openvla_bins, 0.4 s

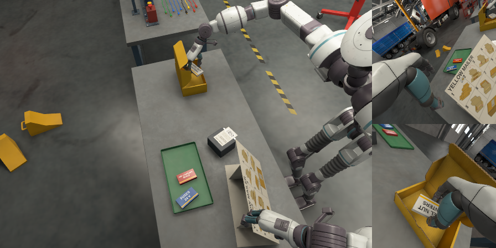R 53 -372 1778, 7 58 81, -80 52 -30, 51, tips 21 20 153, 29 91 155, 6 92 154. L 268 361 931, -8 51 86, 89 42 -17, 90, tips 21 -3 153, 30 -113 155, 6 -113 154. Base. Camera 2149, -8 -58 -81

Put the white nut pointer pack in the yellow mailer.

116 143 147 128 127 126 78 128 128 128 128 128 128 128 128 128 128 128 128 128 128 128 193 128 128 128 128 128 128 128 128 128 128 128 128
